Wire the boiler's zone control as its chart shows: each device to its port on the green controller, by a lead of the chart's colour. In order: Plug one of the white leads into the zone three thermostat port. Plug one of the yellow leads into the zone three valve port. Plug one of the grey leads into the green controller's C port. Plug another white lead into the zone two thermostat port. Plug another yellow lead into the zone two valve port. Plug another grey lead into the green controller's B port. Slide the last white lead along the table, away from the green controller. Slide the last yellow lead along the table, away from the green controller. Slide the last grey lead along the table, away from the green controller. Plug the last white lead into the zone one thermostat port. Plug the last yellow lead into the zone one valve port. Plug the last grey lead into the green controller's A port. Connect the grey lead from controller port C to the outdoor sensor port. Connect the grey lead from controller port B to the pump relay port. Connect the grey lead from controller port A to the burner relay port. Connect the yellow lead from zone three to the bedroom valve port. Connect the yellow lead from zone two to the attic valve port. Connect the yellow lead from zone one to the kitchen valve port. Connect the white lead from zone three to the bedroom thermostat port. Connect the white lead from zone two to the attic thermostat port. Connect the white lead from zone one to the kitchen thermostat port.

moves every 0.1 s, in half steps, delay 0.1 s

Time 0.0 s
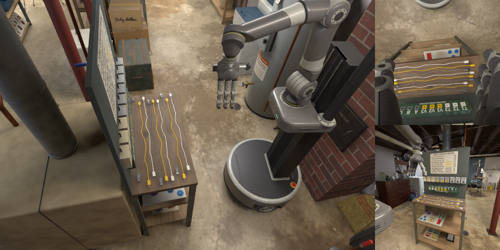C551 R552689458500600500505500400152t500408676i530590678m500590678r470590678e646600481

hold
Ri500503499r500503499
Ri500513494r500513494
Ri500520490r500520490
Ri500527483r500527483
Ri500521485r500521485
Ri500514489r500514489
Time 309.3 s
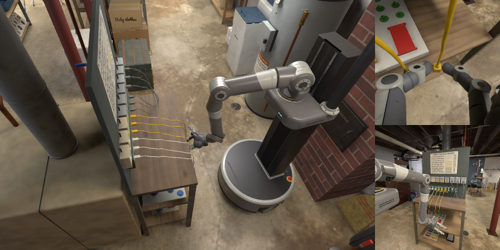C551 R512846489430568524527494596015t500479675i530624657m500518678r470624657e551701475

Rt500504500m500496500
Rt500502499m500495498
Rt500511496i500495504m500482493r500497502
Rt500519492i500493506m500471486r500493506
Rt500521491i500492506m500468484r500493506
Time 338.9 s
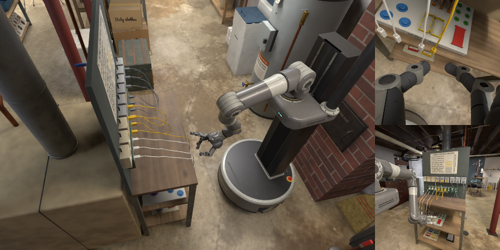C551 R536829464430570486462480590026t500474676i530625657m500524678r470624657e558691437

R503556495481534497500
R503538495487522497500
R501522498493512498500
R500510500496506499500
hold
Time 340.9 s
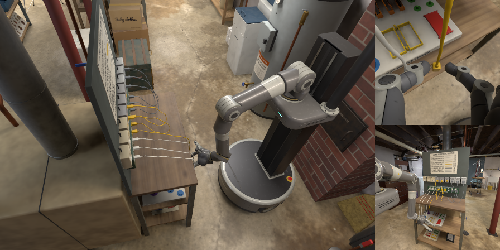C551 R520845457433569529536496593026t500474676i530625657m500524678r470624657e558699439

hold
R498500501
R496502499502502499500t500504500m500496500
Rt500505500
R500502500501500498500t500505500m500496500
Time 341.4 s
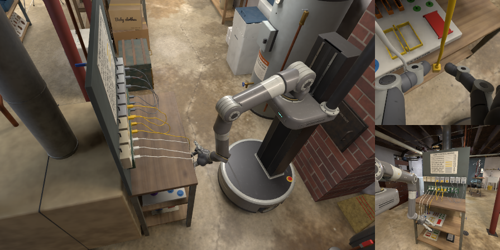C551 R519846457434569530537495593023t500476676i530625657m500522678r470624657e558700439

R500500500t500505500m500496500
Rt500505500m500496500
Rt500505500m500496500
Rt500505500m500495500
Rt500506497i500497503m500489495r500498502
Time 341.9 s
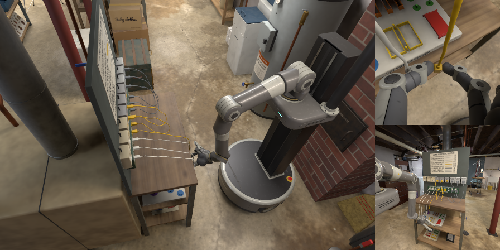C551 R519846457434569530536494593012t500482676i530625657m500518678r470624657e558699439

Rt500514493i500493506m500477489r500495504
Rt500520490i500493506m500468483r500493506
Ri500492506m500470485r500492506
R505494503502494501500t500520491i500492506m500469485r500492506
R510488508506488500500i500492506r500492506
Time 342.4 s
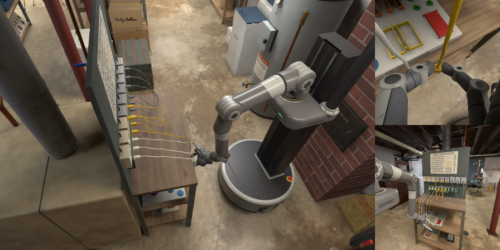C551 R519846457434569530536494593008t500484675i530616664m500515677r470616663e558699439

R519478516512478499500i500492505r500492505
R529470521516468498500i500492505r500492505
R536460525520460499500i500492505r500492505
R538456527522456498500i500492505r500492505
R537454527524454497500r500492504
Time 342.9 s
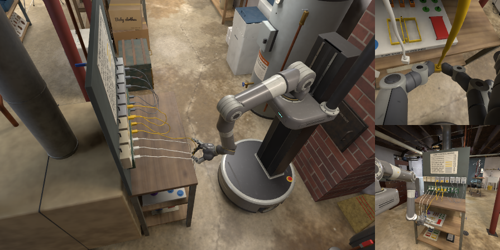C551 R527837462428567520507479598008t500484675i530604672m500515677r470604671e559695436

R535452528524454497500r500492504
R528448526524454497500
R517444522524454497500
R507440517524454497500
R499436513522454498500
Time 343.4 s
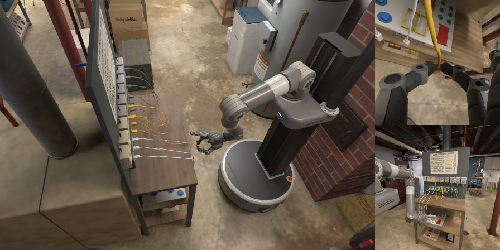C551 R534823468426567502464458584008t500484675i530599675m500515677r470595676e561689431

R497434513522454498500e513464473
R495434512524454497500e515464473
R492434510525454499500
R493434512522454498500
R495432512522454498500e519466472
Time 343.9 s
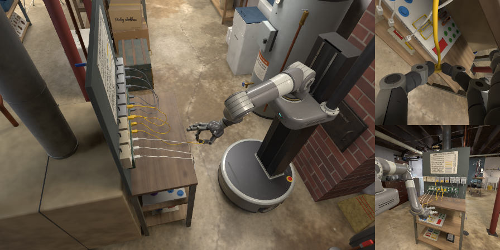C551 R533804471431570484432444548008t500484675i530599675m500515677r470595676e564678425

R494432510524454497500e525474470
R494434508524454497500e525474470
R492434510524456497500e526476472
R492434510522454498500e522482475
R492434510522454498500e521486478
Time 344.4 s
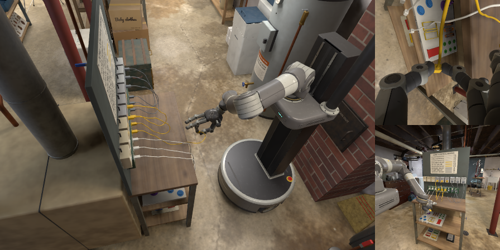C551 R532785474443577473420441500008t500484675i530599675m500515677r470595676e571670416

R492434508524454497500e525490477
R489434507524454497500e525492477
R481434507523458500500e523496477
R469434507522462504500e520500482
R450438506523464508500e517504481
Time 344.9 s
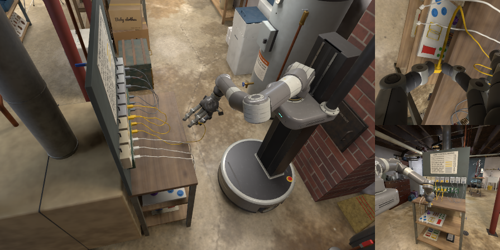C551 R529766476457585470429447453008t500484675i530599675m500515677r470595676e577667409

R433438504522468513500e513508486
R420438503521472517500e508508492
R416440503520472519500e501510498
R414440503520472519500e496510501
R414440503520474521500e493516504
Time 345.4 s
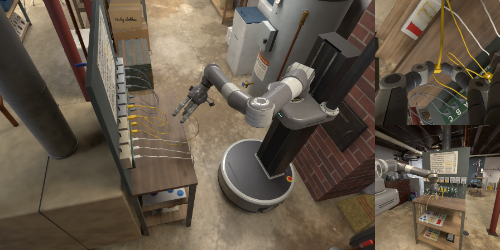C551 R509749477454585475455453424008t500484675i530599675m500515677r470595676e580669407

R414438503520474521500e488514510
R414438505520472521500e485512513
R414442505520472521500e480514518
R414448505520474521500e480516518
R414460503520474521500e474522526
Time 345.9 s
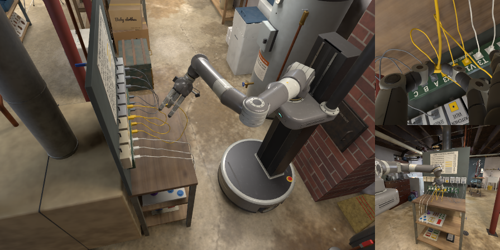C551 R484732478445580478486465407008t500484675i530599675m500515677r470595676e576672410

R414472503520472521500e473530528
R412482506520474521500e470536533
R414492505520474521500
R422494503518476520500
R435496504515480517500
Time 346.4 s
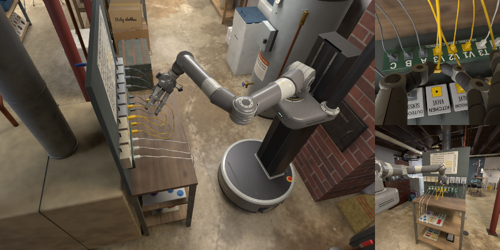C551 R460726479437574477517485403008t500484675i530599675m500515677r470595676e568680419

R453496503510486514500
R473498501507492509500e490518515
R488500501
R496500501501500502500
R500498500499500502500
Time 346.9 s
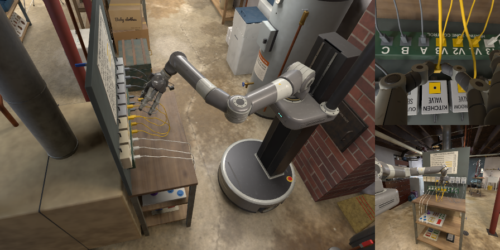C551 R450726480434571477527494404008t500484675i530599675m500515677r470595676e564685425

hold
hold
R496496499
R491490498501500502500
R481478497499498504500
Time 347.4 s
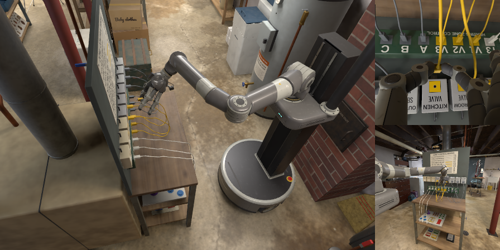C551 R449725480433570476527493404008t500484675i530599675m500515677r470595676e564684425

R472470495499498504500
R468470496499498504500
R467474494499498504500
R473482493
R482492497501500502500e494508510
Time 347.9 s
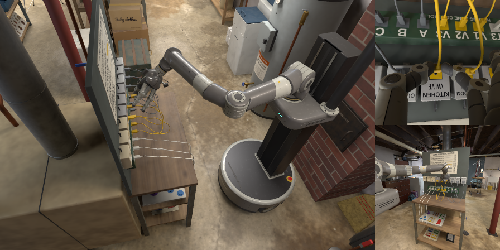C551 R441718478431568474529494405008t500484675i530599675m500515677r470595676e561681429

R492498500
R498500499
hold
hold
R498500501
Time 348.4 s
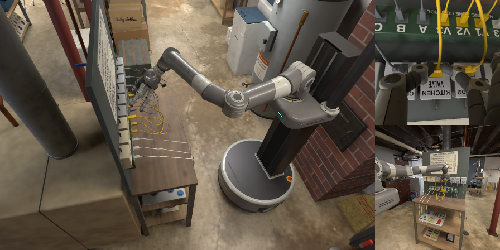C551 R440717478431567475529494405008t500484675i530599675m500515677r470595676e561682430

R494500502
R489498499
R487498497
R484498496
R480500495
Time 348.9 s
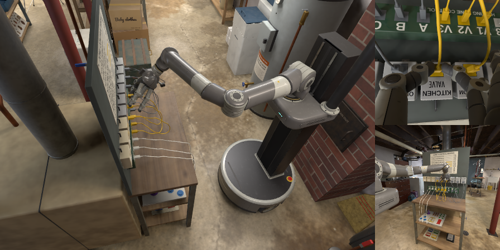C551 R438717478431568475529494405008t500484675i530599675m500515677r470595676e560682431

R478500494
R478500494
R482500497
hold
hold
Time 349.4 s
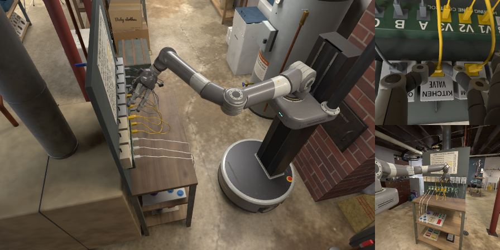C551 R436717477431568475530494405008t500484675i530599675m500516677r470595676e559682433

R498500499
R506500500
R506500500
hold
hold
